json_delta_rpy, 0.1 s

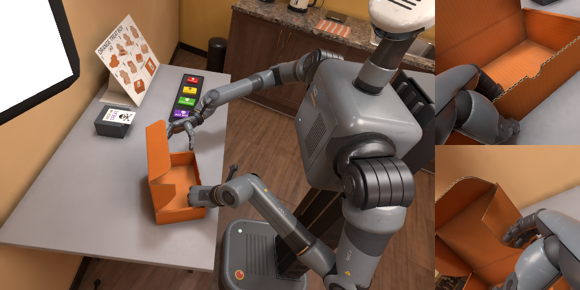R 501 -64 146, -14 96 -25, 99 15 2, 74, tips 17 3 124, 28 91 125, 6 96 124, -17 96 121. L 400 56 23, -4 -33 -94, -100 -2 5, 0, tips 18 -37 124, 24 -55 125, 6 -51 123, -12 -46 119. Base. Camera 400 525 804, -4 -69 -73, -99 -7 12

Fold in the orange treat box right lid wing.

{"right": {"position": {"x": -11.2, "y": -17.2, "z": 0.1}, "grip": 0.68}, "left": {"position": {"x": 0.0, "y": 0.3, "z": 1.2}, "grip": 0.02, "thumb": {"thumb_x": -0.3, "thumb_y": 1.6, "thumb_z": 0.2}, "index": {"index_x": 0.1, "index_y": -2.1, "index_z": 0.1}, "middle": {"middle_x": 0.0, "middle_y": -1.9, "middle_z": -0.3}, "ring": {"ring_x": 0.0, "ring_y": -1.3, "ring_z": 0.0}}}
